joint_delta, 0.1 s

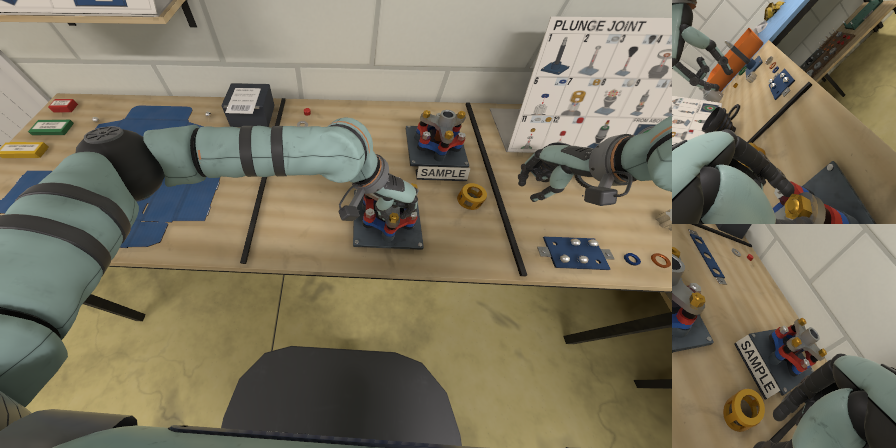R joints 80 101 -83 124 85 -43 45, 460 -324 162, 0 0 -100, 94 34 0, 12, tips 13 22 105, 13 57 105, 5 37 62. L joints 80 31 -74 98 90 -55 15, 433 -93 95, 1 -5 -100, -14 99 -5, 12, tips 12 -23 103, 13 -57 105, 6 -38 53. Torso joints 233. Base. Camera 138 3 542, 52 4 -86, 6 -100 -1

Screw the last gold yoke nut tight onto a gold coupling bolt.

R500500500501499500501499t501500500i500500500m500500500 L503509503509507497501506t500507501i500495500m500502506 B500500500
